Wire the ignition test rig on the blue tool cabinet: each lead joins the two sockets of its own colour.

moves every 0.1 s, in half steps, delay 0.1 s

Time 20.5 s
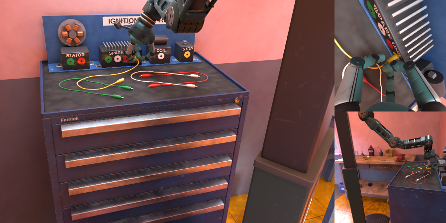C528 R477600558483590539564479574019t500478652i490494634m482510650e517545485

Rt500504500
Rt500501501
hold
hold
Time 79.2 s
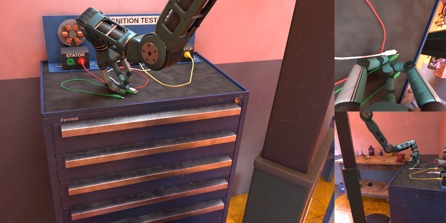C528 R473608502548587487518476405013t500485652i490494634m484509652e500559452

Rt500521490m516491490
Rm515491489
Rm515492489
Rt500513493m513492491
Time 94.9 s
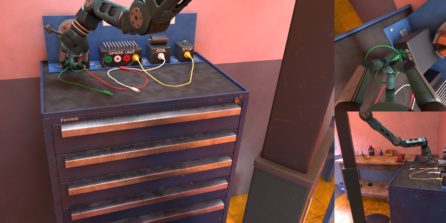C528 R420601533469585542563485576002t500494650i490494633m491505650e493544473

R501500506497496508500
R497500508
R496500509
R496500512
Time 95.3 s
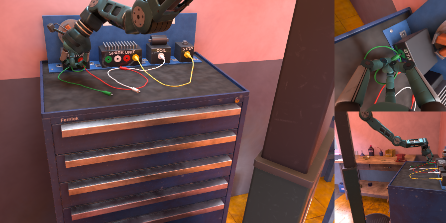C528 R420601535465585540562488578002t500494650i490494633m491505650e493543475

R496496512
R495492514
R495494516
R496496519
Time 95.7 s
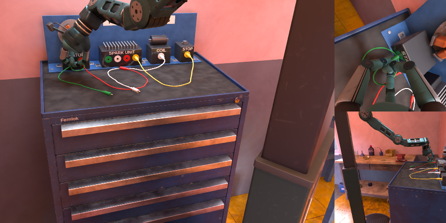C528 R419601536466585540562489578002t500494650i490494633m491505650e491539477

R495498521
R492498524
R491498523
R492498524
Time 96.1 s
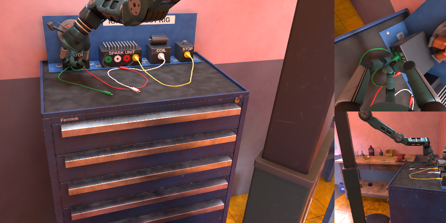C528 R419601537466586539561489578003t500495650i490494633m490506650e490536480

R492498524
hold
R492500524
hold
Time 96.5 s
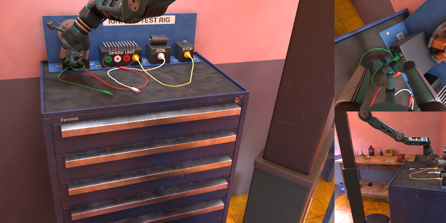C528 R419601537466586539561489578003t500495650i490494633m490506650e489534480

hold
R494500518
R496500512
R497500508
R498500506
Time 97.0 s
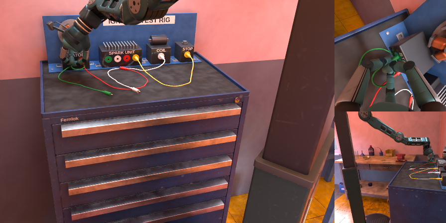C528 R419600537466585539561489578003t500495650i490494633m490506650e491537479

hold
R500500507
hold
hold
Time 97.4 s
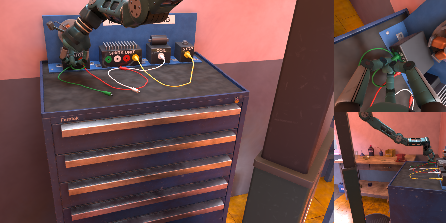C528 R419600537465585540562489578002t500495650i490494633m490506650e491538478

Rt500498499m498501498
Rt500489498m492504499
R498500506t500489499
Rt500488500m492504499
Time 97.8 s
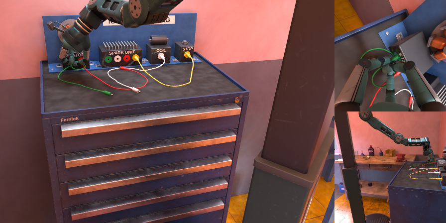C528 R419600538465585540562488578011t500487648i490494633m486508648e491538478

Rt500493502m495503502
Rt500499502m498501503
Rt500504501m501499503
Rt500506499m501500503
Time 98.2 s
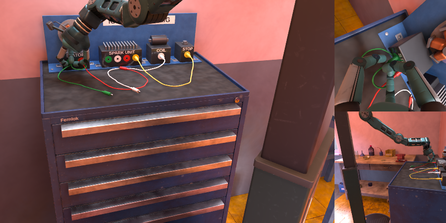C528 R419600538465585540562488578015t500482651i490494634m484509650e491538478

Rt500505498
hold
Rt500499501
Rt500496503
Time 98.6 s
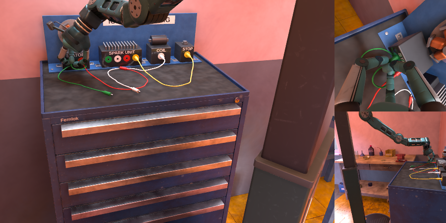C528 R419600538466585540562488578012t500487649i490494634m485509652e491538478

Rt500496503
R502498501t500497502
R505482496
R512468491502498501500
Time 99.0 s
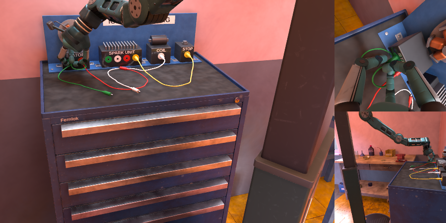C528 R419599538465585540562488578014t500482652i490494634m485509652e492539478

R514470485506486499500
R515478484510470497500
R512490484518452496500
R509502484522438497500
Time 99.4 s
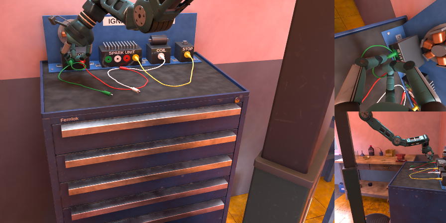C528 R422594534458582539544481588015t500482652i490494634m485509652e495543476

R510506483522432497500
R513506480524432498500
R514506478523430499500
R515504476521430498500
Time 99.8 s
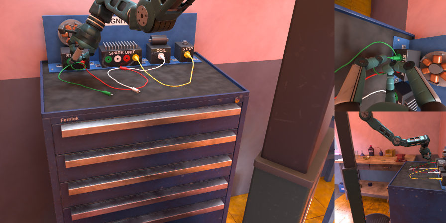C528 R424595530441576527495464593015t500482652i490494634m485509652e496543477

R518502476521430498500
R518504476521430498500
R516504475520430497500
R517504473518430496500
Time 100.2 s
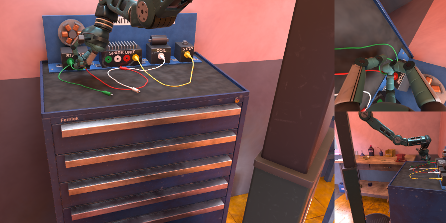C528 R428596524434575505450451571015t500482652i490494634m485509652e496540480

R519502474518428496500
R520500473516430495500
R522500474516430492500
R521500475516428492500
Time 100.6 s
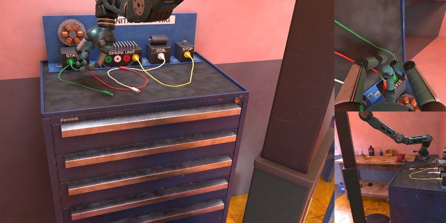C528 R433596517441578480420447529015t500482652i490494634m485509652e492536481

R521500475514428491500
R521500475514428491500
R522500477513430490500
R522500477511430488500
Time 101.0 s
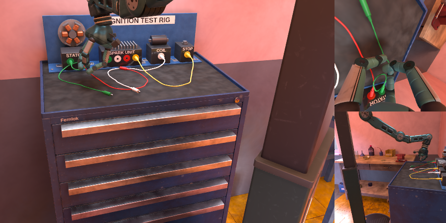C528 R438597512463585462415453477015t500482652i490494634m485509652e488534480

R522502477510428487500
R522504477508428486500
R521506475506428485500
R521508475506430485500
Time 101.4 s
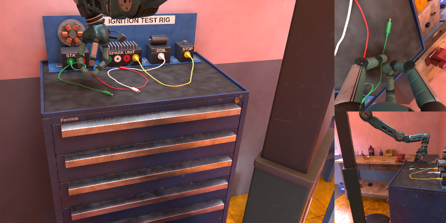C528 R444597507495589456436463433015t500482652i490494634m485509652e483534475

R522510477507430483500
R522512477506430482500
R521514475507430480500
R519514477507432480500
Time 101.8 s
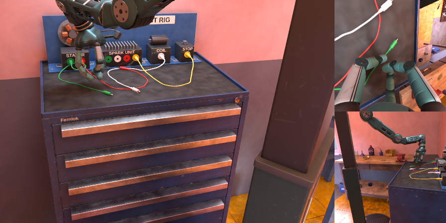C528 R450600502529590467475474407015t500482652i490494634m485509652e482541465

R516512482505446484500
R511508488502462487500
R506504495500480493500
hold
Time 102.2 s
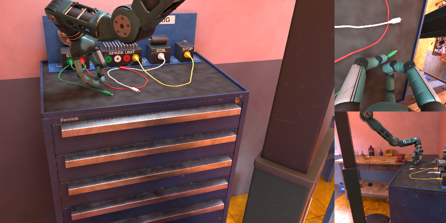C528 R453602499546587481502477403015t500482652i490494634m485509652e483546458

R502500501500500500500
R500500500500500500500
hold
hold
R500500500
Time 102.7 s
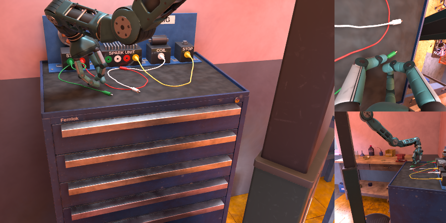C528 R453602499546587481503477403015t500482652i490494634m485509652e483546458

hold
hold
R504508498
R509518494
R510524493
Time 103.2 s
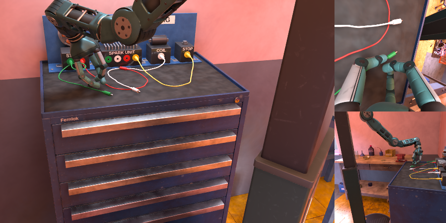C528 R454604499546587481503477403015t500482652i490494634m485509652e484547458

R509524494
R507522498
R504518498
R501510498
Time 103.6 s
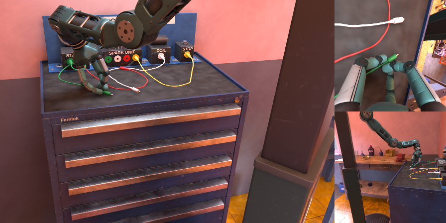C528 R455608498546587481502477403014t500483652i490494634m485509652e485548457

R500506500
Rm499500501
R500506497t500499501m499501502
hold
Rt500498502m497502503
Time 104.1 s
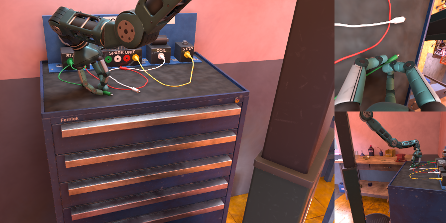C528 R455608498546587481503477403013t500483652i490494634m486508652e485548457

Rt500509500m508496500
Rt500518494m516491490
hold
Rt500509496m509494493
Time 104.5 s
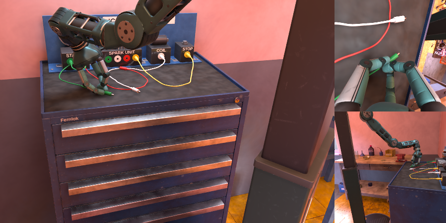C528 R455609498546587481503477403003t500492651i490494634m492505650e485548457

Rt500506497m507496495
Rt500506498m507496496
Rm507497496
Rt500505498m507497496
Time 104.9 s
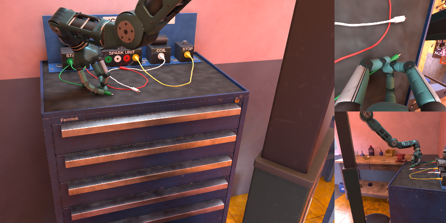C528 R455609498546587481503477403003t500492652i490494634m491505650e485548457

Rm507498496
Rt500504498m508499496
hold
hold
R500496507499512502500
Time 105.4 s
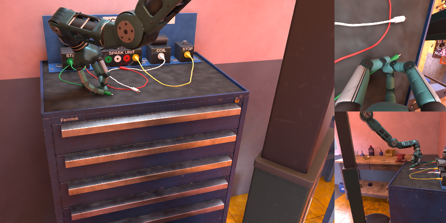C528 R455609498546587481503477403004t500492652i490494634m491505650e485548457

R498486513499526504500
R493474522498540509500m507496495
R494468528497552510500m510494494
R493468532497558510500m511494493
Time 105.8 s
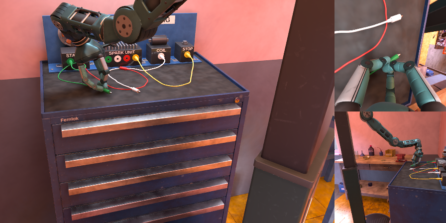C528 R454605501536588470481476405003t500491652i490494634m491505650e483543464

R493470530498558509500m511494493
R494472528498558509500
R494476528498558509500t500506497
R493482530498558509500
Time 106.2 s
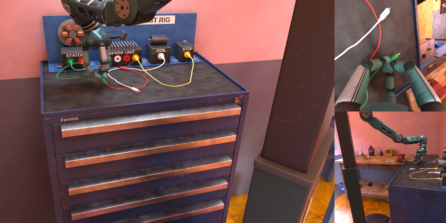C528 R452599507513590458444472422003t500491652i490494634m492504649e483534474

R493486530498558509500
R493488530498558509500
R493492530500558507500
R494496528500558507500
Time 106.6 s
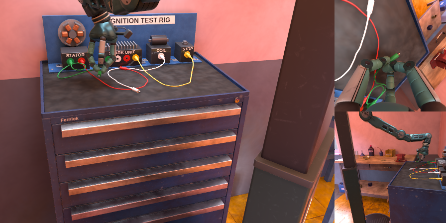C528 R450596514488589457418466454003t500491652i490494634m492504649e486529482

R494498528498558506500
R496500529498558506500
R493500530498560506500
R494504528496558505500
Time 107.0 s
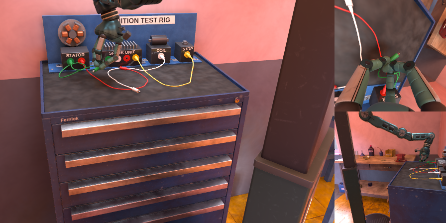C528 R448596520466588466408462494003t500491652i490494634m492504649e490527487

R494504528495558504500
R493504530495560504500
R494504528495558504500
R497504525494558501500
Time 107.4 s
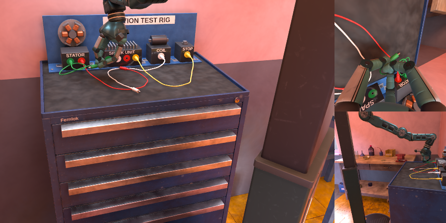C528 R446597527452586482416460536003t500491652i490494634m492504649e494527489

R498504526494558501500
R499504524493558500500
R501502523493558500500
R502502521493560500500
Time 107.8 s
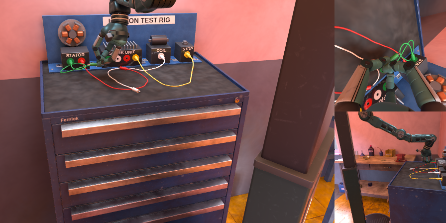C528 R445597533448585500440463570003t500491652i490494634m492504649e498531489

R506504519491558498500
R508502516488558499500
R511502516491558498500
R512504514491558498500
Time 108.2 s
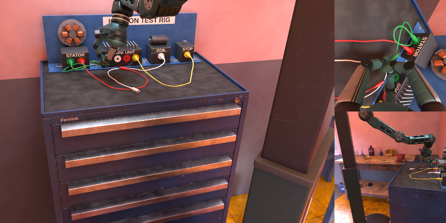C528 R446598538453587517476469592003t500491652i490494634m492504649e501537486

R513504512491560498500
R514506511491560498500
R517506510491558498500
R519506511493558500500
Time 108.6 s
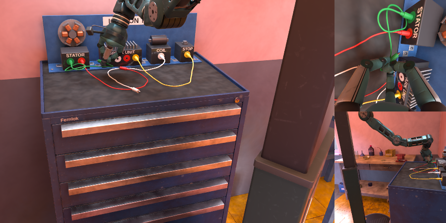C528 R450599541465589530518475595003t500491652i490494634m492504649e505544482

R516508512494556501500
R513506510494546501500
R510504507497534500500
R508502503498518499500
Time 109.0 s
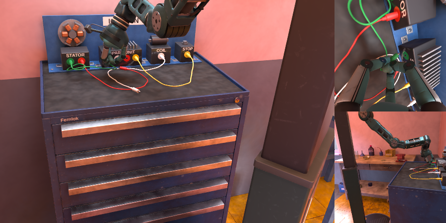C528 R453600543477590537552480583003t500491652i490494634m492504649e507548478

hold
hold
hold
Rt500519488m515491489
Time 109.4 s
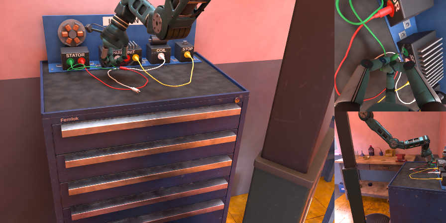C528 R454600543480591537556480580003t500491652i490494634m492504649e507548478

Rt500520487
hold
Rt500516489
Rt500515490m516491488
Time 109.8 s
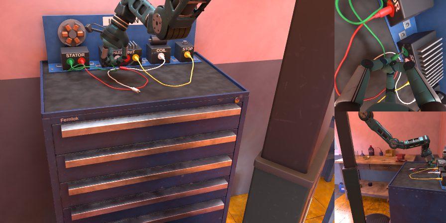C528 R454600543480591537556480580001t500494650i490494633m492505649e507548478

hold
hold
hold
hold
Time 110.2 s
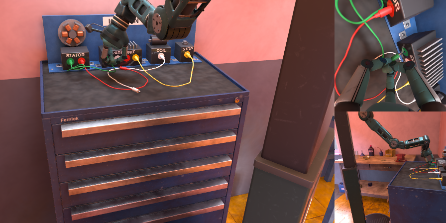C528 R454600543480591537556480580001t500495649i489494632m492505649e507548478

hold
hold
hold
hold
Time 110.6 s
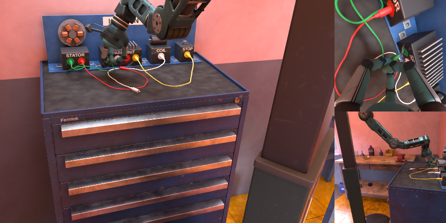C528 R454600543480591537556480580001t500495650i489494633m492505649e507548478

hold
hold
hold
hold
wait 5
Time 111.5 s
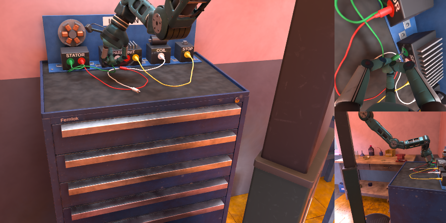C528 R454600543480591537556480580001t500495649i489494633m492505649e507548478

hold
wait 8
R498502503500506500500
R496502505499510502500
R495502504499512502500
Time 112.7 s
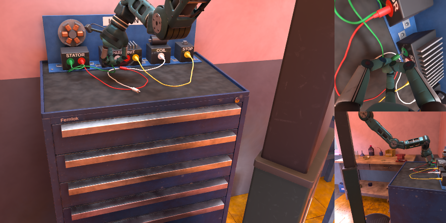C528 R454601544481591538559480578001t500495649i489494633m492505649e506548478

R495502504500512500500
hold
R500500500502502501500
hold
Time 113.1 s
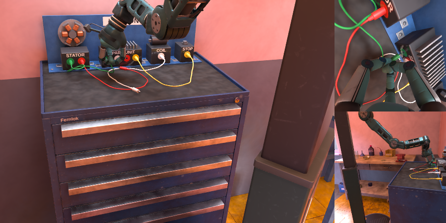C528 R453601545483590539564480575001t500495649i489494633m492505649e506548477

hold
hold
hold
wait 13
R499500502494500498500
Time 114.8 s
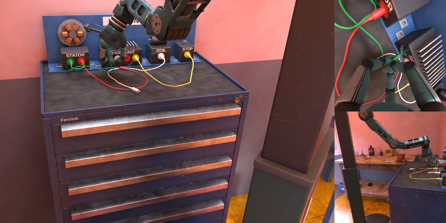C528 R453601545482590539564480575001t500495649i489494632m492505649e506548477

R499498502491498496500
R498498506
R498500509
R497500510
